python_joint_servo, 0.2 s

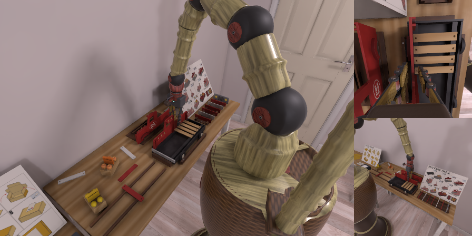R joints 43 42 19 98 1 20 61, 438 -376 97, 0 1 -100, -96 27 0, 26. Torso joints 422. Base. Camera 156 475 799, 25 -76 -60, -95 -32 1
arm.servo_j([0.749, 0.741, 0.327, 1.717, 0.021, 0.356, 1.071])
arm.gripper.move(0.026)
torso.move(0.422)
base.move(0.000, 0.000, 0.000)

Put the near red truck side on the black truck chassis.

arm.servo_j([0.749, 0.699, 0.319, 1.740, 0.019, 0.381, 1.073])
